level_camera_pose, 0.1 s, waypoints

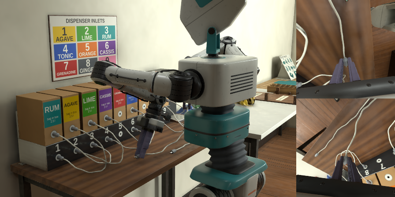R 197 430 1844, -1 90 43, -100 0 -2, 16. L -40 565 1502, -31 91 -28, 67 0 -74, 16. Base. Camera 1451, 0 21 98, 100 1 0
R549608711499590543400500498016 L490641626469591472567500426016 B500500500

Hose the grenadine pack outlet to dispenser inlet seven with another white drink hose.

R547606710493590542402500483000 L490624628464591478552500415000
